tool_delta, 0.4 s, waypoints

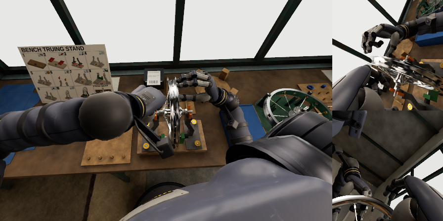R 42 332 289, -99 -3 -10, 3 -100 0, 44, tips 15 17 124, 24 76 125, 6 77 125, -10 40 66, -21 39 60. L -40 373 229, -12 97 19, -58 9 -81, 28, tips 15 -17 124, 15 -76 125, 6 -44 74, -10 -40 66, -21 -39 60. Base. Head -27 57. Camera 692, 0 84 55, 100 0 0

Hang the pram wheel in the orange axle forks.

R500499444500500500499t500500500i500500500m500500500r500500500l500500500 L500500500500500500501t500500500i500500500m500500500r500500499l500500500 B500500500 E501500
